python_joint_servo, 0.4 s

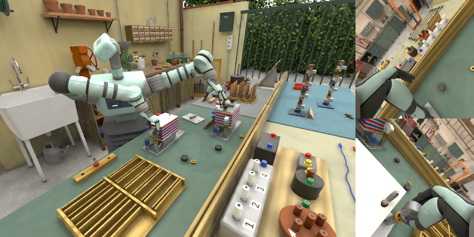R joints 126 28 -93 103 -127 66 -121, 460 137 122, 0 -1 -100, 80 60 0, 16, tips 12 24 104, 20 52 105, 4 52 105. L joints 118 105 -84 107 -127 106 -156, 496 432 249, -13 -6 -99, -84 -52 14, 81, tips 13 10 103, 18 -89 104, 3 -90 105. Torso joints 149. Base. Camera 1175 46 537, -86 26 -44, 30 95 -3
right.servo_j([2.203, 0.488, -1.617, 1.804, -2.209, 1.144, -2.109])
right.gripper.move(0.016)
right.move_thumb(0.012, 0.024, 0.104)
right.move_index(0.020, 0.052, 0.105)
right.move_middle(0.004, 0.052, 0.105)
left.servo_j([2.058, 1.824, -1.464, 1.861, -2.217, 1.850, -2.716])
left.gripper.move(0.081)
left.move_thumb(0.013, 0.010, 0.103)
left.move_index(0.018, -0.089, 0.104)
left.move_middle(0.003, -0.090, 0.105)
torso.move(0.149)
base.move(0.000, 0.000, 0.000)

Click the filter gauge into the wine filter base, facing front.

right.servo_j([2.163, 0.472, -1.620, 1.800, -2.258, 1.155, -2.091])
right.gripper.move(0.001)
right.move_thumb(0.013, 0.045, 0.096)
right.move_index(0.018, 0.041, 0.101)
right.move_middle(0.005, 0.042, 0.100)
left.servo_j([2.051, 1.818, -1.468, 1.854, -2.214, 1.840, -2.713])
torso.move(0.150)
